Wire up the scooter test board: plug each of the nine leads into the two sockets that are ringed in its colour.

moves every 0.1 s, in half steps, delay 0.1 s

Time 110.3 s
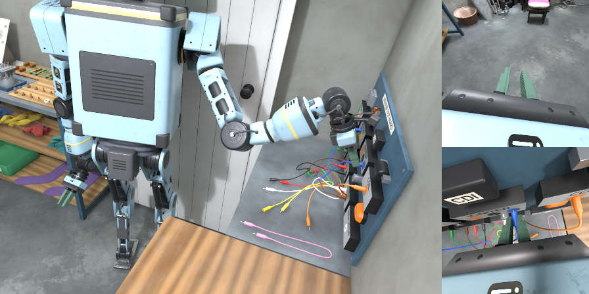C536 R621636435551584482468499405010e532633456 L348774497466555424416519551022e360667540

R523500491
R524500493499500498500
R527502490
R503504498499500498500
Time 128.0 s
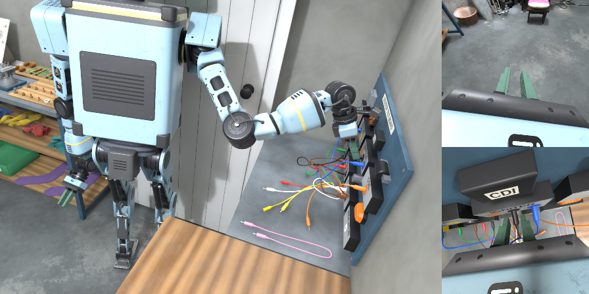C536 R624634445548586483468499405022e530622448 L349774497466555424416519551022e360667540

R461440510500478500512
R446442506500458500500
R433458498500438503500
R420482488500432503500
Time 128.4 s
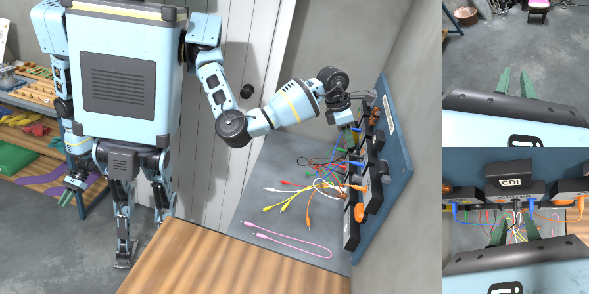C536 R612622446550586498498499400034e522618443 L349774497466555424416519551022e360667540

R410502483501432502500
R405520479503434500500e425520494
R406536478500436500500e432524501
R411554477500436500500
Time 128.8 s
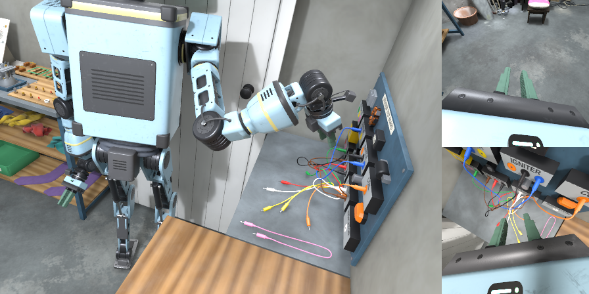C536 R592626442545586523546499411034e505622441 L349774497466555424416519551022e360667540

R419566479500438500500e436504499
R425578477500438500500e441500500
R431582478500440500500
R438588478500440500500
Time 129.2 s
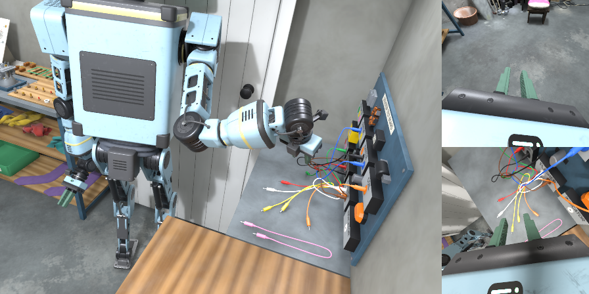C536 R575642437530586541581500442034e493624442 L349774497466555424416519551022e360667540

R443592479498440501500
R448592478498438501500
R451592479500436500500
R454588476500436500500e517488493
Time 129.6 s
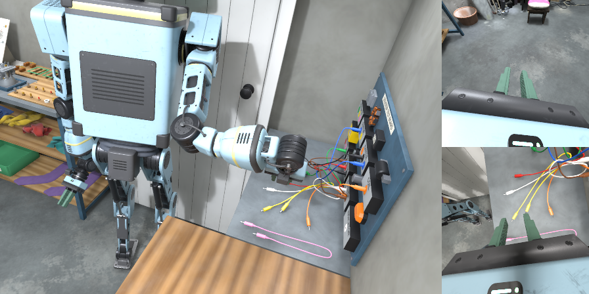C536 R563662432508586551599500485034e493625442 L349774497466555424416519551022e360667540

R456586475500434500500e525482490
R453576472500430500500
R451566469500428500500
R451552469499432498500
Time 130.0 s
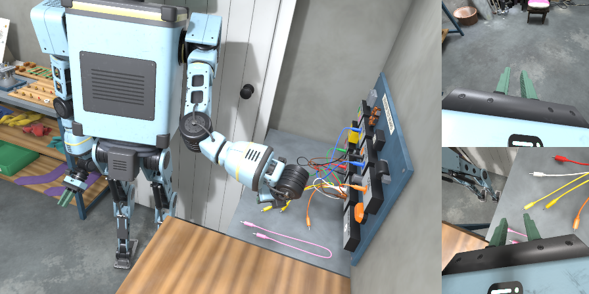C536 R552679426481585550593500536034e500622441 L349774497466555424416519551022e359667541

R456540472499440498500
R469530480500456500500
R486526490500474500500
R495516496
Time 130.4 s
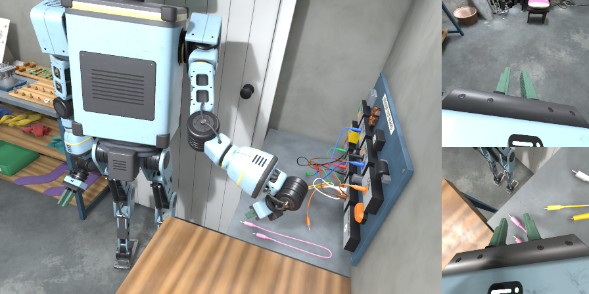C536 R546686422466585541576500565034e502621440 L349774497466555424416519551022e359667541

R499506498498498501500
hold
hold
R500514500502498499500
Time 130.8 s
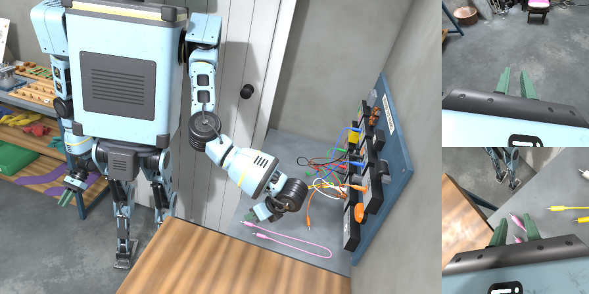C536 R545687422465585540576501565034e503622441 L349774497466555424416519551022e359667541

R500530500
R501540502500498500500
R501540502
R500532500500498500500
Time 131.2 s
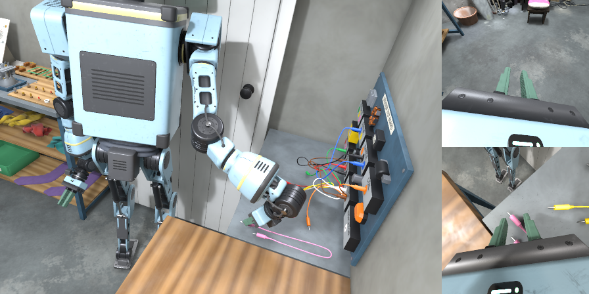C536 R545694422464584540575500566034e506624442 L349774497466555424416519551022e359667541

R500522500
R500510500
hold
R500502500500500500466
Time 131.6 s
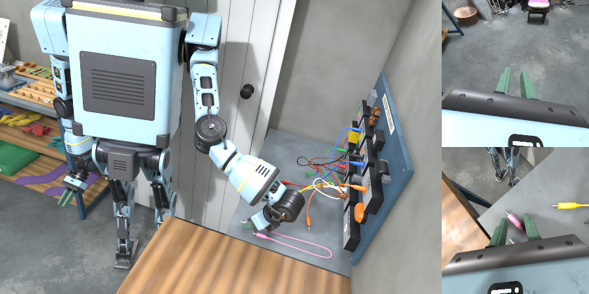C536 R545697422464584540574500567034e507625443 L349774497466555424416519551022e359667541

hold
hold
hold
hold
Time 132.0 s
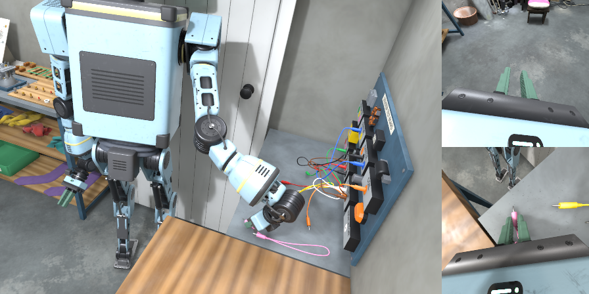C536 R545697421464584540574500567010e507625443 L349774497466555424416519551022e359667541

hold
hold
hold
R501482502
R502458506
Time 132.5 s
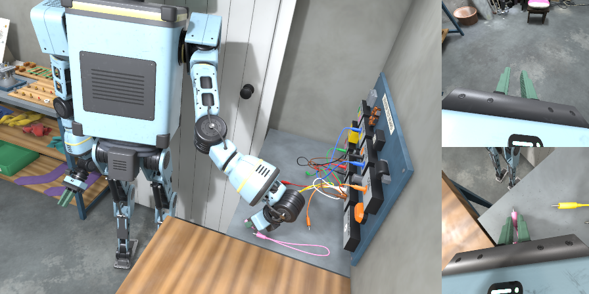C536 R545696422464584540574500567010e506625443 L349774497466555424416519551022e359667541

R506426515
R512404528500504500500
R520392542500512500500
R526390558502520499500e470468485
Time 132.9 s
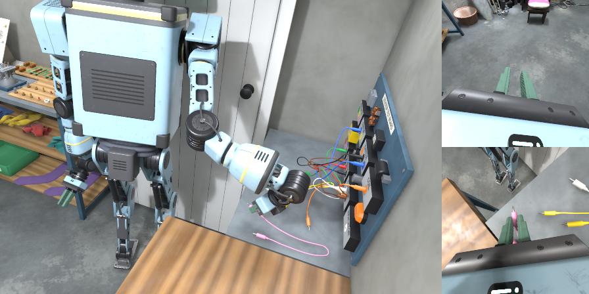C536 R548677428466585540577500564010e499619439 L349774497466555424416519551022e359667541

R533396567503532500500e476472487
R537402574503542500500
R539416580503552500500
R544428587503558500500
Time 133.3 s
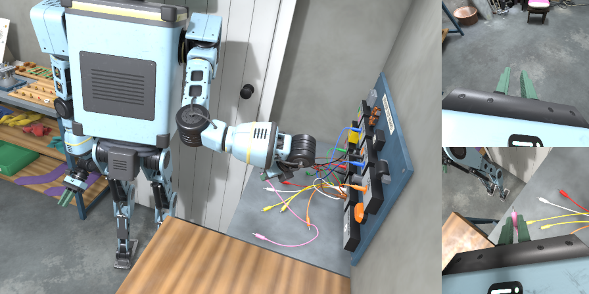C536 R556656443480585548592500539010e494615438 L349774497466555424416519551022e360667540

R547446591503564500500
R551460594503568500500
R551474594503570500500e487540519
R551484594502570499500e495548523
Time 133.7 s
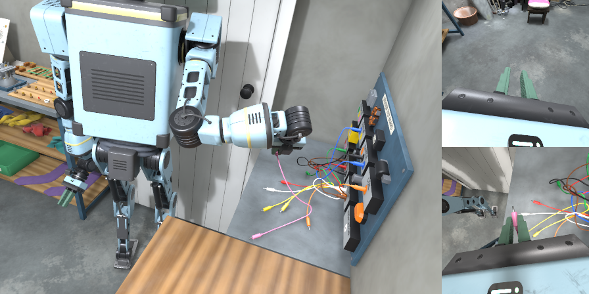C536 R566647463504585552600500491010e490620440 L349774497466555424416519551022e360667540

R552494595502572499500e496544522
R552502591502572499500e504536519
R553508590502572499500e518540522
R556510586502572499500e536542523
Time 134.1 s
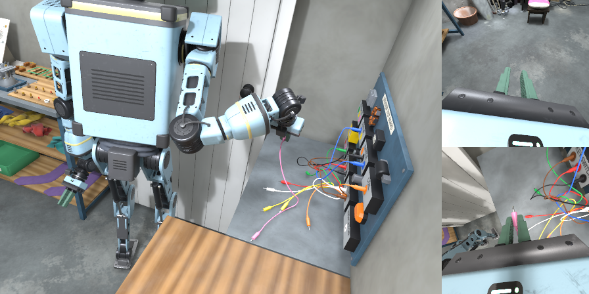C536 R578647484531586541581499441010e492629445 L349774497466555424416519551022e360667540

R557514584502572499500e557544528
R560518585500570500500e579550535
R563524583500568500500e599544543
R568526579502568499500e610532552
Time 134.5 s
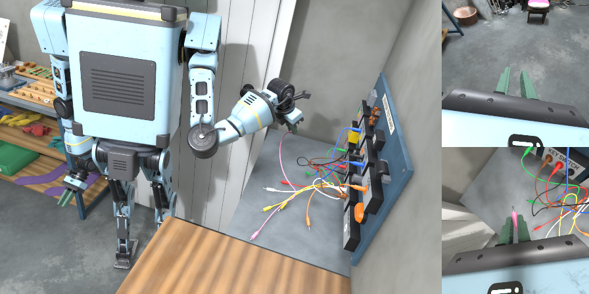C536 R591651502548585520540499408010e509639452 L349774497466555424416519551022e359667540

R573530576502566499500
R578534572500562500500
R584540568500558500500
R591544560499552498500
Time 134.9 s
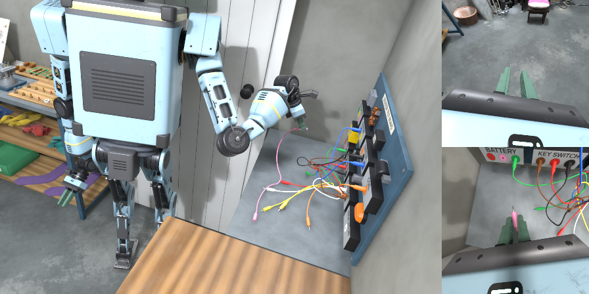C536 R608659518552585496494498400010e533645470 L349774497466555424416519551022e359667540

R599552547499542498500
R605556531502532499500
R603554511502520499500
R597548495500510500500e544480538
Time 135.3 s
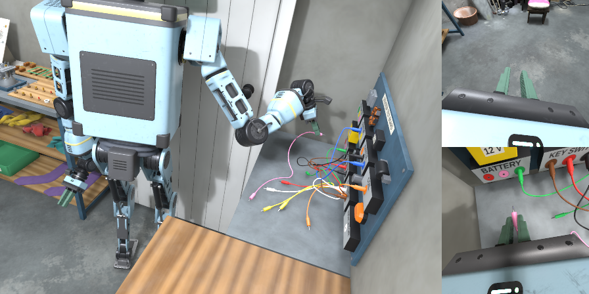C536 R630670526550585482469498405010e548645487 L349774497466555424416519551022e359667540

R583536486e536478523
R568524482e529480516
R546516482e519486509
R530508486
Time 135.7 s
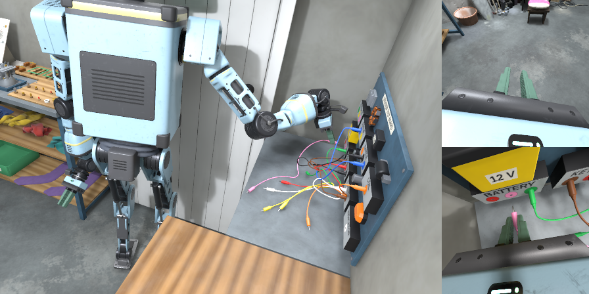C536 R645676523550585481468498405010e555641491 L349774497466555424416519551022e360667540

R514506492
hold
hold
R499500498
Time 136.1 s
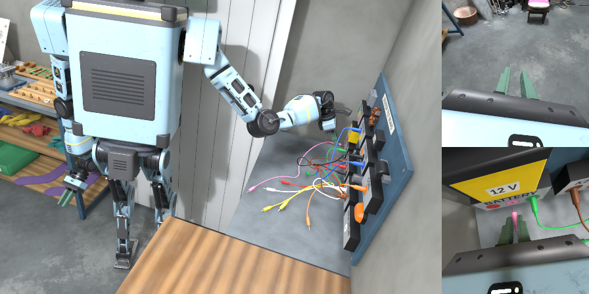C536 R647676523550585481468498405010e556640492 L349774497466555424416519551022e360667540

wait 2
R502500499
R507500495502502499500
R509500496
R510500498
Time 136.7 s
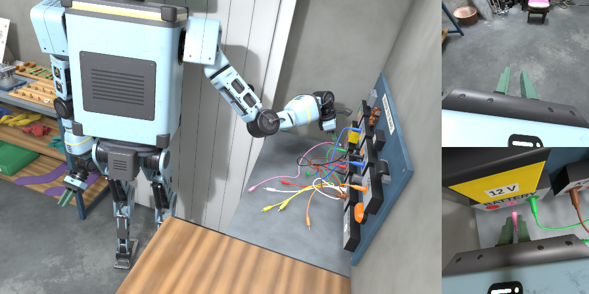C536 R648676522550585481467498405010e556640492 L349774497466555424416519551022e360667540

R510500498
R509500496
R511502495
R513502494
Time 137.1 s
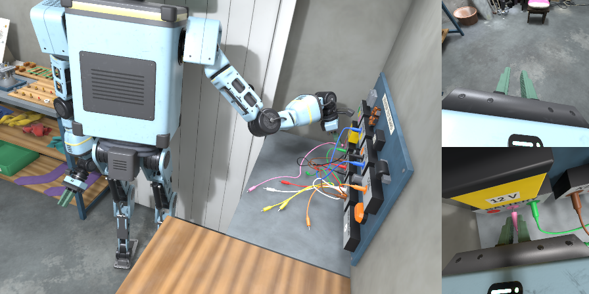C536 R650676521550585482468499405010e557639493 L349774497466555424416519551022e360667540

R513502494
R514502495
R517502493
R519502492
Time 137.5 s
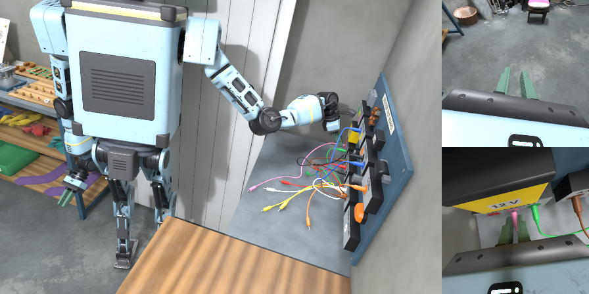C536 R651676521549585482468498405010e559638493 L348774497466555424416519551022e360667540

R520502493
R520502493499500498500
R523502491
R529502489
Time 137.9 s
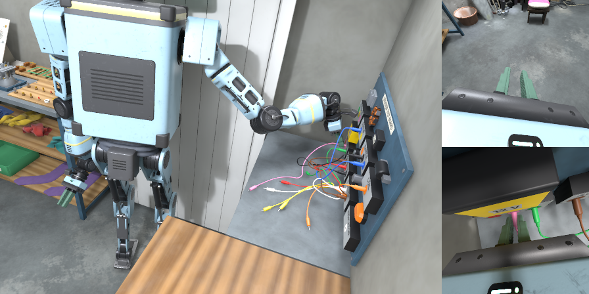C536 R652676521548586482467498405010e560637494 L348774497466555424416520551022e360667540

R504504499500500500500
hold
hold
hold
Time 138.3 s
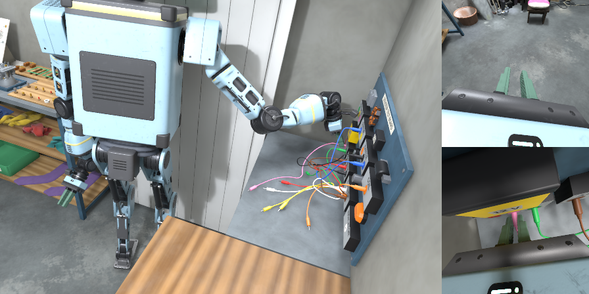C536 R652676521547586482467498405010e559637494 L349774497466555424416519551022e360667540

hold
R502504499
R497504500
hold
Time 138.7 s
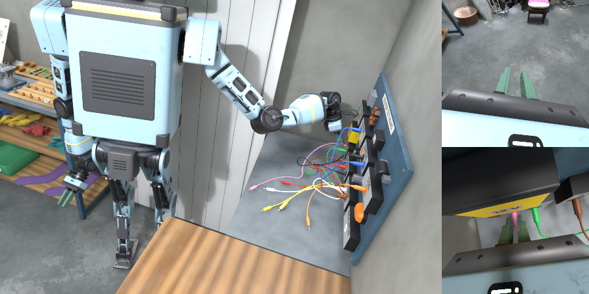C536 R652676521548586482467498405010e559638494 L349774497466555424416519551022e360667540

hold
hold
R502504499499500498500
R505504497
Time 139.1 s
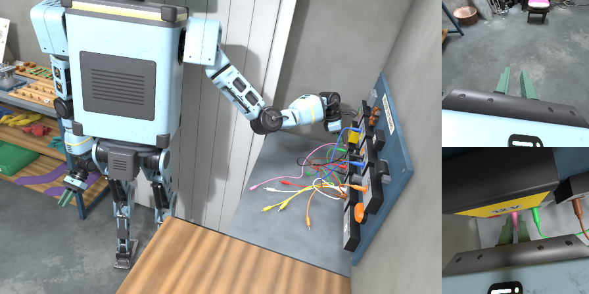C536 R652676521549585482467498405010e559638494 L349774497466555424416519551022e360667540

R509504496499498498500
R514504495
R518504495
R523504491
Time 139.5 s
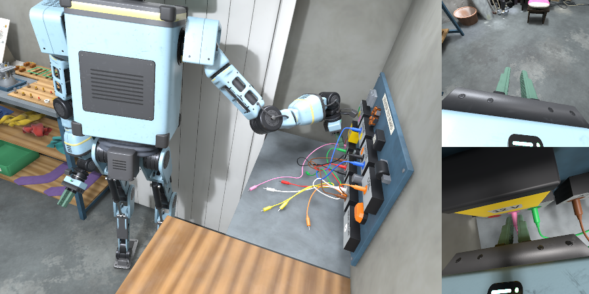C536 R652676521548586482468498405010e559637494 L348774497466555424416519551022e360667540

R527504490
R506506498500500500500
hold
hold
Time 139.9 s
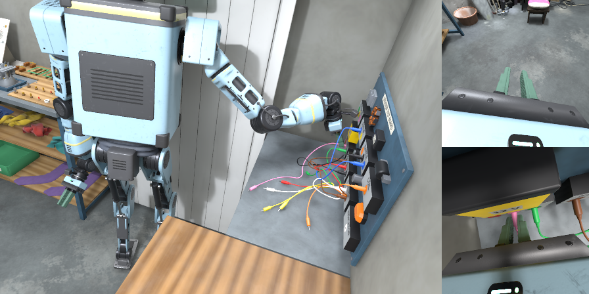C536 R652676521547586482468498405010e559637494 L349774497466555424416519551022e360667540

hold
hold
R506506498
R502506499
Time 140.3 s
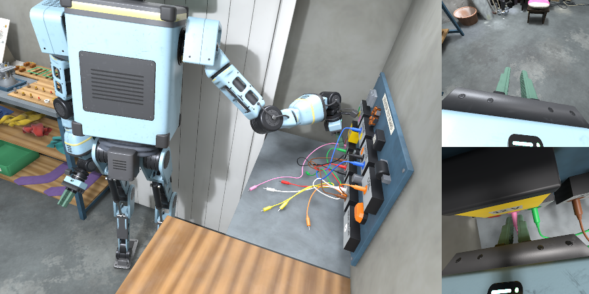C536 R652676521547586482468498405010e559637494 L349774497466555424416519551022e360667540

R499506498
R497506500
hold
hold
R500500500500500500500
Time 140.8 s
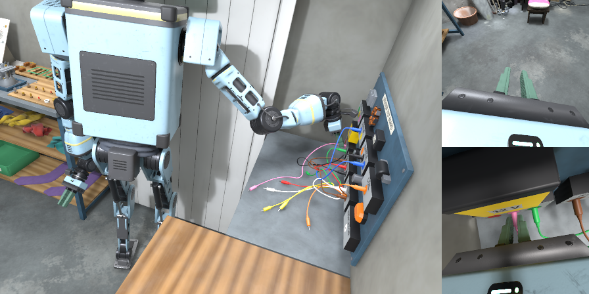C536 R652676521548586482468498405010e559638494 L349774497466555424416519551022e360667540

hold
hold
hold
R500500500500500500512
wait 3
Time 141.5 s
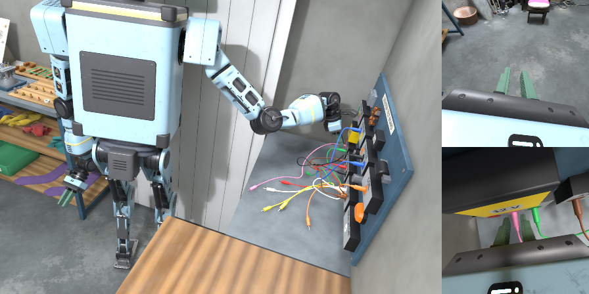C536 R652676521548586482468498405022e559638494 L349774497466555424416519551022e360667540

R496496501
R485484506500498503500
R470470506500486503500
R452458505501464502500
R434458500500444500512
